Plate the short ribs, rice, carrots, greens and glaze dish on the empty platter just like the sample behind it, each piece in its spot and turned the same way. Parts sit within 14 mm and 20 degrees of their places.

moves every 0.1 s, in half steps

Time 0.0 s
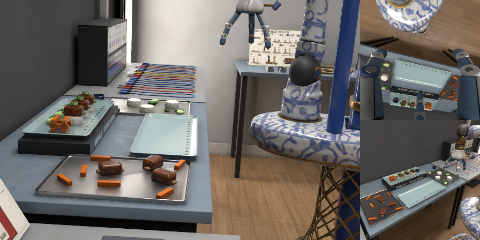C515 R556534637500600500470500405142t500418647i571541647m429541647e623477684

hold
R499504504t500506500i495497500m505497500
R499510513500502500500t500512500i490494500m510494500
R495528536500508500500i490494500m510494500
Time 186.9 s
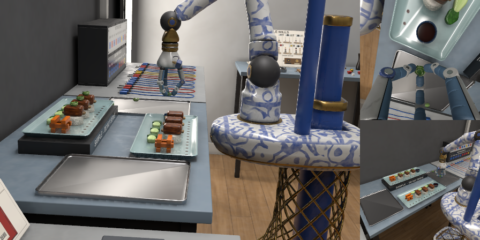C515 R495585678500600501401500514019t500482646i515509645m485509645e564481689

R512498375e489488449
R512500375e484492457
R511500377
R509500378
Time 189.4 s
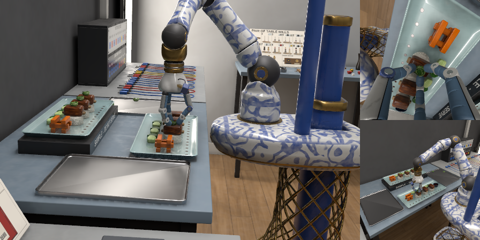C515 R499591601500600500401500514019t500482646i515509645m485509645e523497672

hold
Rt500502499i498499499m502499499
Rt500499500i499500500m501500500
Ri501500500m499500500
Rt500498500i502501500m498501500
Rt500498500i502501500m498501500
Rt500497500i503502500m497502500
Rt500494500i506504500m495503500
Rt500493500i508504501m495503501
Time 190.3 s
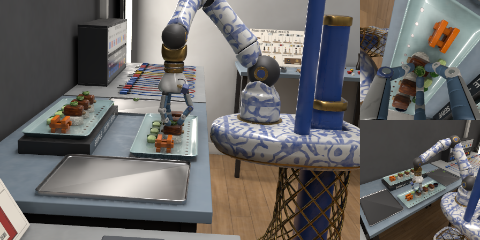C515 R499591601500600500401500514027t500478646i518511645m481511645e523497672

Rt500493501i508504502
Rt500497501i507503502m497502501
Rt500500501
Rt500502500i499500500m497502501
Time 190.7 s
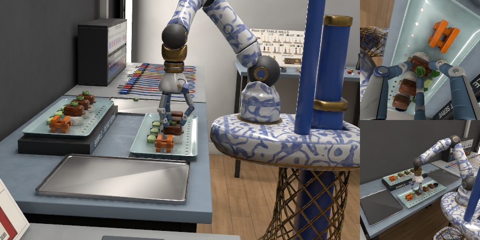C515 R499591601500600500401500514039t500472647i526515647m478513646e523497672

R500494500i497499500
R500484500
R499474502m499500501
R497470505m501499500
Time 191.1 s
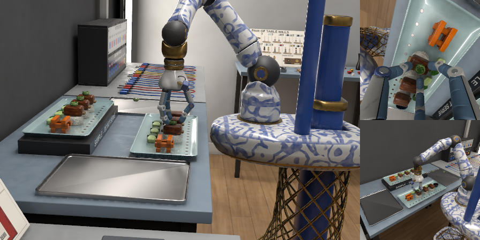C515 R499588601500600500401500514038t500474647i523514647m476514647e524496673

R491476519
R478488543500498500500
R463496570500496500500
R448500594500496500500
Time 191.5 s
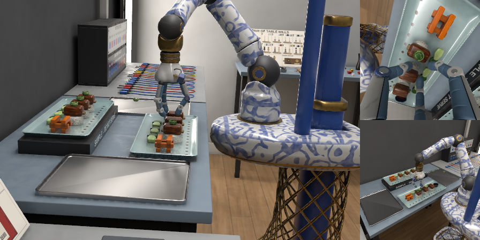C515 R495585610500600500401500513037t500474647i523514647m477513647e527495680

R441500607500496500500
R438500611500496500500e513516573
R437500614e513520571
R439500613500496500500e512522563
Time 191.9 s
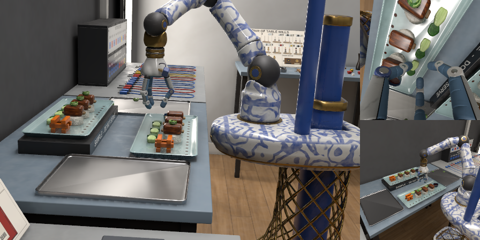C515 R482585633500600499401500510037t500474647i523514647m477513647e530498695

R440500611e512522555
R437500614502496501500e509526551
R436500612502496501500
R438500609501496502500
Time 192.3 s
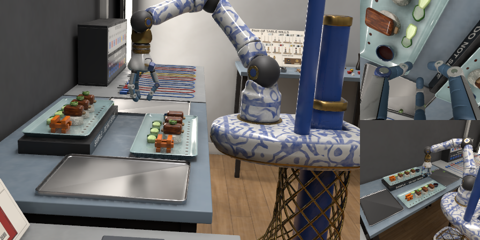C515 R470584658500600500400500507037t500474647i523514647m477513647e532504706

R438500611501496502500
R437500614502496501500
R437502614502496499500
R436502612501496502500
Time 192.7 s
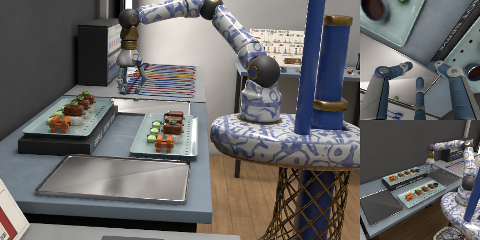C515 R457584682500600500400500504037t500474647i523514647m477513647e531511713

R436502612501496502500
R436502612502496501500
R440512603502496501500
R445530591502496501500
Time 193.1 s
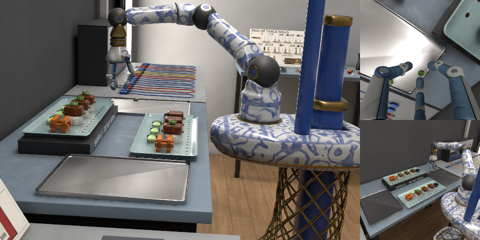C515 R445585705500600499400500501037t500474647i523514647m477513647e525521716

R458536569
R473530540502498501500
R488518518
hold
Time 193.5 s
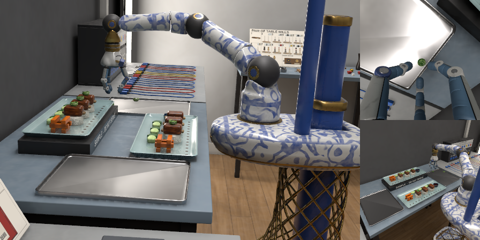C515 R439591716500600500400500500037t500474647i523514647m477513647e520528716

R498502499
R499500498
hold
R501506502
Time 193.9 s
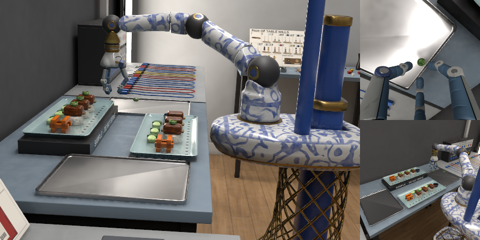C515 R439592716500600500400500500037t500474647i523514647m477513647e520528716

R501520504
R500534506
R500540506
R501540504
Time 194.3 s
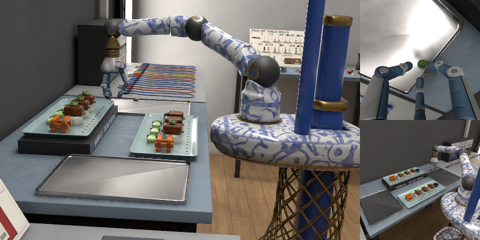C515 R439598717500600500400500500037t500474647i523514647m477513647e520531718

R502540501
R500534500
R499524498
R499514498
